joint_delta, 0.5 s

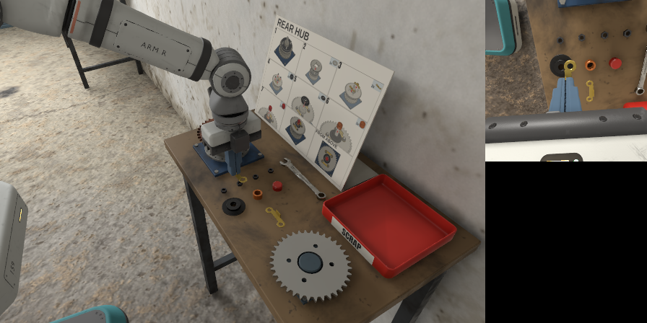R joints 6 37 85 0 59 -104, 661 -61 113, -1 0 -100, 99 14 -1, 0. Torso joints 483. Base. Camera 498 -594 605, 25 72 -65, 93 -36 -4

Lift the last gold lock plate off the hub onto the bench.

R573565502496433429500 B500500500
